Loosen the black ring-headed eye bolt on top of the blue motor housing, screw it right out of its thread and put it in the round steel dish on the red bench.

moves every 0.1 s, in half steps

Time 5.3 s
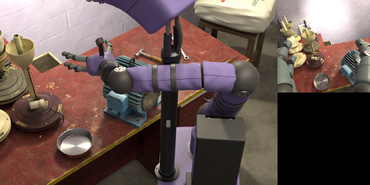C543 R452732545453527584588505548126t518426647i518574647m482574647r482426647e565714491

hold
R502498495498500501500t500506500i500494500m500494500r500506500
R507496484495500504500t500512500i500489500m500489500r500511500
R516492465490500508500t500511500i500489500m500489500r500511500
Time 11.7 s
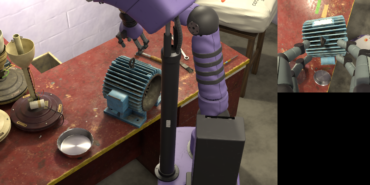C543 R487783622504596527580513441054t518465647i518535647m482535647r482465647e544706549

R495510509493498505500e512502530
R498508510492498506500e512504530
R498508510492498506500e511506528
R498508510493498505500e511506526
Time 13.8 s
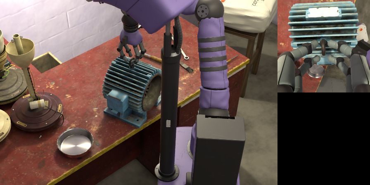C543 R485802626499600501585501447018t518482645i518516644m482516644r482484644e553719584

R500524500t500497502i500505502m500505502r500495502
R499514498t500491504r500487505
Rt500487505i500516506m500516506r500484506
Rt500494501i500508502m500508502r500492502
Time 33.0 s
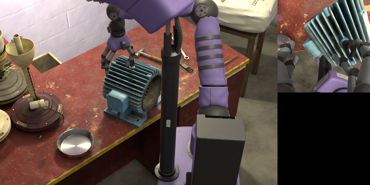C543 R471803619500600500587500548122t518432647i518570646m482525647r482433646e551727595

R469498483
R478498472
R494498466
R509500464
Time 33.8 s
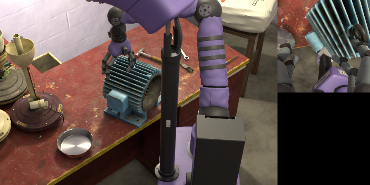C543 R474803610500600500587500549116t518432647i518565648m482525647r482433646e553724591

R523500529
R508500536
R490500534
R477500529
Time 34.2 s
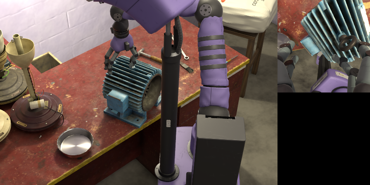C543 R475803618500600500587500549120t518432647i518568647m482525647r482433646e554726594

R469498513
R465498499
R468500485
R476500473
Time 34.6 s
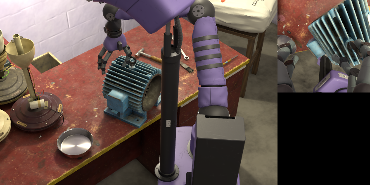C543 R468803617500600500587500549123t518432647i518571646m482525647r482433646e548728596

R492498464
R506498463
R523498471
R532498483
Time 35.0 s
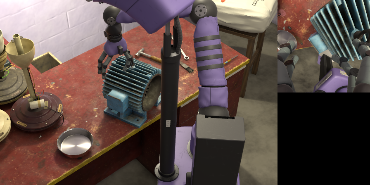C543 R469803611500600500587500549119t518432647i518567647m482525647r482433646e549725593

R522498491
R507500497
hold
hold
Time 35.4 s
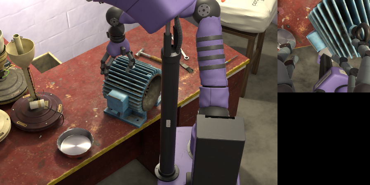C543 R472803609500600500587500549118t518432647i518566647m482525647r482433646e552724591

R500482500500508500500t500507500i500499499m500497500r500503500
R501464502500518500500t500515500i500494499r500509500
R504458505500534500500t500518499i500490499r500512500
R509462511500554500500t500514500i500489500r500512500
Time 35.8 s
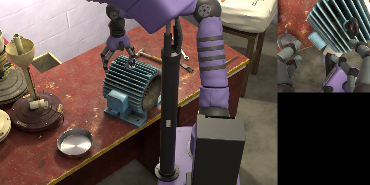C543 R473796610500600500595500530094t518448647i518558647m482523647r482442646e552721588

R512474519500580500500t500510500i500488500r500512500
R516484524500602500500t500507500i500488500r500512500e501486476
R520492527500612500500t500507500i500488500r500512500e508496494
R523496529500614500500t500508500i500488500r500512500e511500500
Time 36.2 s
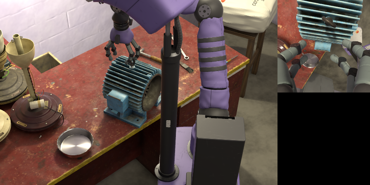C543 R477792616500600500589500454070t518458647i518544647m482522647r482456646e553718584

R523498529500614500500t500510500i500488500r500512500e508498499
R521500530500614500500t500512500i500488500r500512500e508502503
R520500528500614500500t500512500i500488500r500512500e507502506
R520502527500614500500t500512500i500488500r500512500e504500500
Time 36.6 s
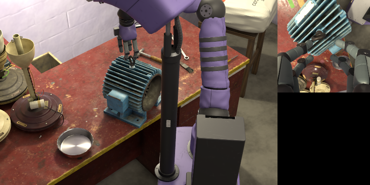C543 R482792622500600500522500403042t518472647i518530647m482522647r482470647e555719584

R515502522500616500500t500505500i500494500r500506500e503500501
R514502518500616500500t500504500i500495500r500505500e504502505
R511504515500612500500t500503499i500496499m500496498r500504499e502502504
R508508510500604500500t500510497i500487496m500486495r500513496e502502504
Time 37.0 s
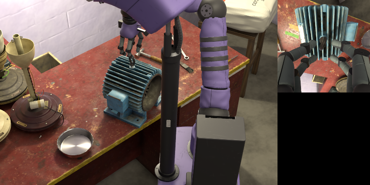C543 R484793626500600500440500420029t518479646i518523646m482520646r482477646e555719584

R503516503500588500500t500501500i500498500m500498500r500501500e495500498
R501524502498568501500t500498501m500504501r500499501e494502502
R499530498500540500500e502510514
R500534500
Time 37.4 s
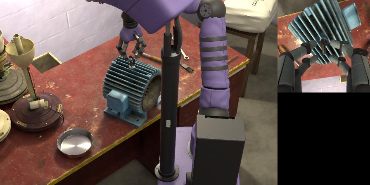C543 R484799626500600500412500452027t518479647i518522646m482521646r482479646e555720586

R500530500
R500522500
R502512499
hold
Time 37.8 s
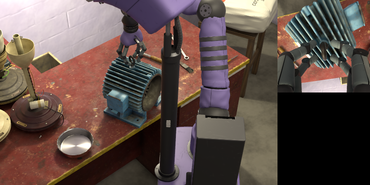C543 R485803626500600500413500451027t518479647i518522646m482522646r482479646e555721587

hold
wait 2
R499500498500486500500t500505500i500495500m500496500r500504500
R499500498500476500500
R500500500500482500500t500505500i500495500r500504500
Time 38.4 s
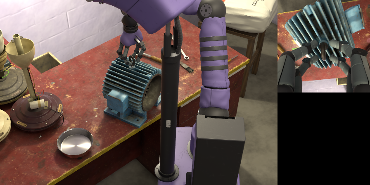C543 R485803626500600500417500444021t518482647i518519647m482519646r482481646e556721588

Rt500505500i500495500m500496500r500504500
Rt500505500i500495500m500496500r500504500
Rt500505500i500495500m500496500r500504500
Rt500505500i500495500m500496500r500504500
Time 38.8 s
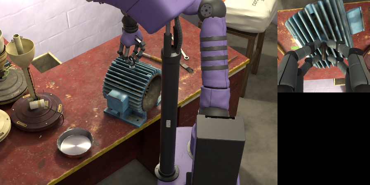C543 R485803626500600500419500441010t518488647i518513647m482515646r482485646e556721588

Rt500505500i500495500m500496500r500504500
Rt500500499i500495500m500496500r500504500
Rt500499499i500500499m500496500r500505500
Ri500500499m500496500r500505500
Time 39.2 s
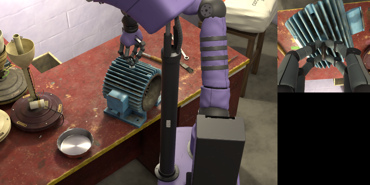C543 R484803626500600500419500441006t518488647i518511647m482511646r482489647e556721588

R500500500500498500500i500498499m500501500r500501500
R500496500500486500500t500506498i500490497m500493497r500508496
R500494500500466500500t500510496i500484494m500487494r500514493
R500496500500434500500i500484493m500486494
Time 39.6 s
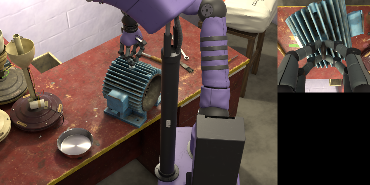C543 R484803626500600500427500431004t518490646i518510647m482510646r482490647e557722589

R500496500500406500500t500510495i500483492m500485493r500515492
R502496499500396500500t500512494i500482491m500484492r500517491e524530538
R500496500500392500500t500513494i500480490m500483491r500519490
R500494500500392500500r500519491
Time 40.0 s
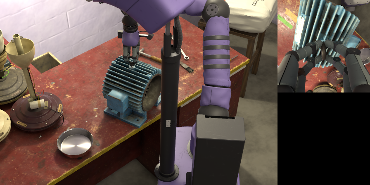C543 R484803626500600500495500400003t519490646i518509647m482509646r482490646e561728597

R500494500500394500500
R502496499500392500500i500479490
R500494500501392502500e516540534
R500494500501392502500
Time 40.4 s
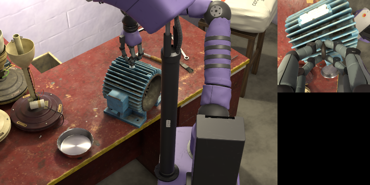C543 R484803626500600500570500429003t519491646i518509647m482509646r482491646e565736604

R500496500500396500500
R500496500500416500500
R500498500500440500500e503526518
R502500499500466500500
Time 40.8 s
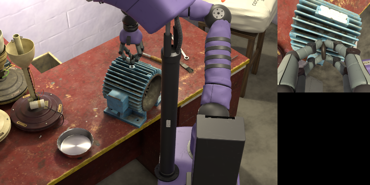C543 R485802627500600500599500485003t519490646i518509647m482509646r482491646e566743609

hold
hold
hold
R498490496
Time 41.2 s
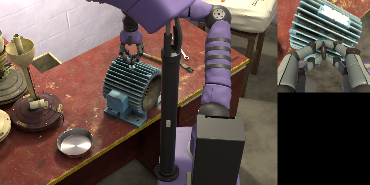C543 R485803627500600500599500490003t519490646i518509647m482509646r482491646e566744610

R494478492500500500500
R483464479500496500500
R468458464501490502500
R454460446506482510500
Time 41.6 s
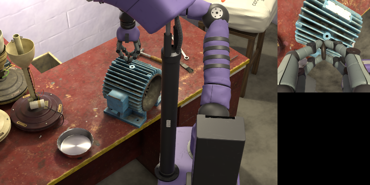C543 R481796622499600500600501493003t519490646i518509647m482509646r482491646e563741608

R446470433511474517500
R444480428515472520500e492490492
R440488428515472522500
R439494426515472522500
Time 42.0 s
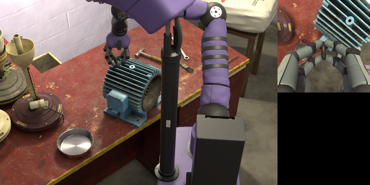C543 R468791607484598509598515515003t519490646i518509647m482509646r482491646e560738605

R440498423517472519500i500479488m500484492r500518491
R438504424518474518500
R439510426518474518500
R442514427520474518500e462490487
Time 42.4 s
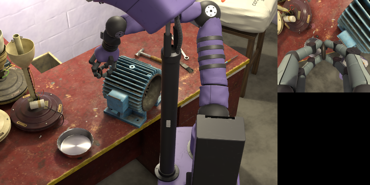C543 R453792590468593518590524537003t519490646i518509646m482509646r482491646e553734602

R442520429522474517500e457488485
R442528429522474517500e450486479
R446536432524476516500e444486475
R451550438526478515500e439490473
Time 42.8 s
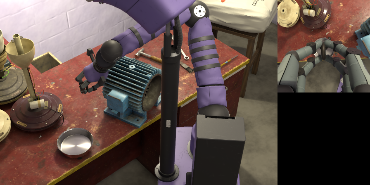C543 R440798575453584526577525558003t519490646i518509646m482509646r482491646e542731598

R456562445526478515500e435496475
R465574456528478515500e431506481
R474584468527478513500e429522490
R482592477524478505500e429536501
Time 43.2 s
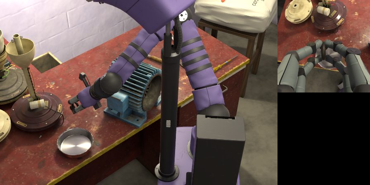C543 R431814565439572533563519575002t519490646i518509646m482509646r482491646e526733593

R490594487520480496500e434546508
R495594493518480491500e439552510
R497594497516480491500e444556510
R499586498512486493500e451554512
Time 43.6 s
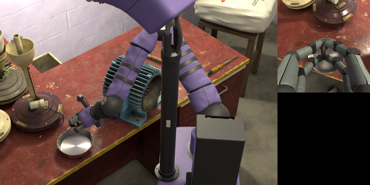C543 R429835563438571533551505586002t519490646i518509646m482509646r482491646e512744595

R501572497508490494500e461550510
R499550498
R500530500
R503512501
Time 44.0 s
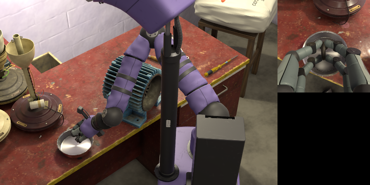C543 R429847563438571533547500588002t519490646i518509646m482509646r482491646e506753597

Rt499513494i501479489m501484493r501517492
R500498500
hold
hold
hold
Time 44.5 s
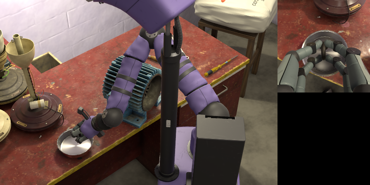C543 R429847563438571533547500588003t518490646i518509646m482509646r482491646e506753597

R495506504
R488514507
R481524512
R479530513
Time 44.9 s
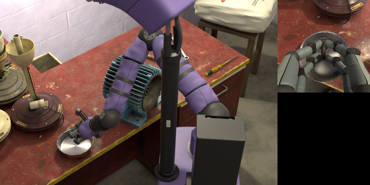C543 R426852565438571533548500588003t518490646i518509646m482509646r482491646e504756597

R481536512501500502500
R484538509
R490532506
R495526504
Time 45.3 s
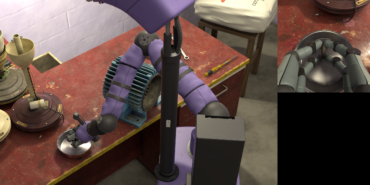C543 R423859567438571534548500588003t518490646i518509646m482509646r482491646e501763598

R498518501
R500510500
hold
R500500500
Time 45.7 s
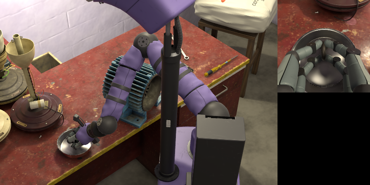C543 R423861567437570533547500588003t518490646i518509646m482509646r482491646e500765599

hold
hold
Rt500510495i500484492m500488495r501513495
Rt500504499i500494498m500496499r500504499
Rt500499500i500501500m500501500r500499500
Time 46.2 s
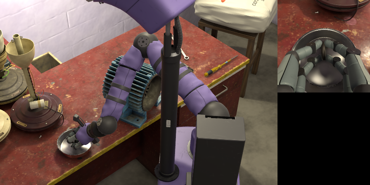C543 R423861567437570533547500588003t518490646i518509646m482510646r482490647e500765599

Rt500499500i500501500m500501500
Rt500498499i500501499m500502499r500499499
Rt500498500i500502500m500502500r500498500
Rt500494500i500507500m500506500r500493500
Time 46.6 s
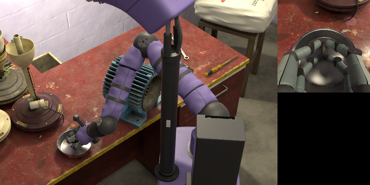C543 R423861567437570533547500588008t518487646i518511646m482512646r482488647e500765599

Rt500489500i500513500m500511500r500488500
Rt500485500i500516500m500515500r500485500
Rr500488500
Rm500508500
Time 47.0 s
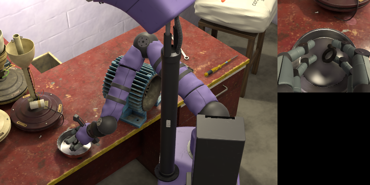C543 R423861567437570533547500588037t518473646i518526646m482525646r482474647e500765599

hold
hold
R502490499
R502478499e509486501
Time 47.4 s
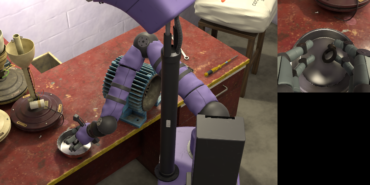C543 R423861567437570533547500588042t518471646i518529646m482529646r482471647e500764599

R502458499499500498500e516468498
R504438498498500496500e524448490
R507424497497500493500e535430485
R508414494494500492500e544422480
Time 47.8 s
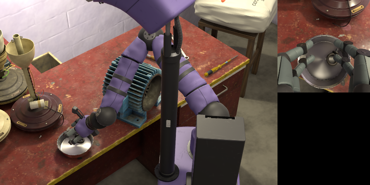C543 R424848566440573533548500588042t518471646i518529646m482529646r482471647e506754597

R512410493494500490500e548420476
R516416491495500489500e547428476
R512438493497500493500
R507464495
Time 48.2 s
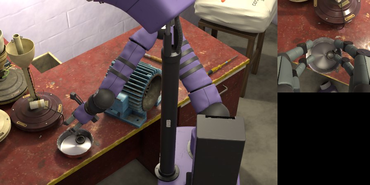C543 R427831565445578530548500588042t518471646i518529646m482529646r482471647e515738592

R504484498499500498500
R502494499
hold
hold
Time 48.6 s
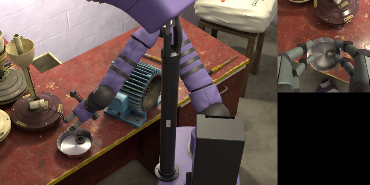C543 R428829564445578530548500588042t518471646i518529646m482529646r482471647e516737591

hold
hold
hold
hold
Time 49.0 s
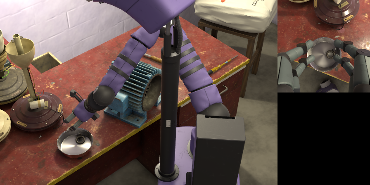C543 R428829564445578530548500588042t518471646i518529646m482529646r482471647e516737592

hold
R500500500
hold
hold
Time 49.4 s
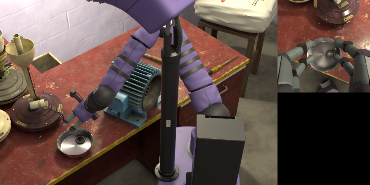C543 R428829564445578530548500588042t518471646i518529646m482529646r482471647e516737592

hold
hold
hold
hold
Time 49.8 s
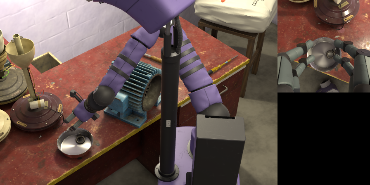C543 R428829564445578530548500588042t518471646i518529646m482529646r482471647e516737592

hold
hold
hold
hold
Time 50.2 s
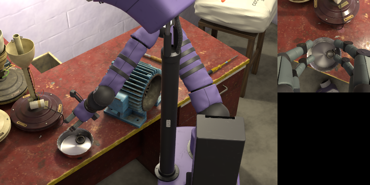C543 R428829564445578530548500588042t518471646i518529646m482529646r482471647e516737592

done
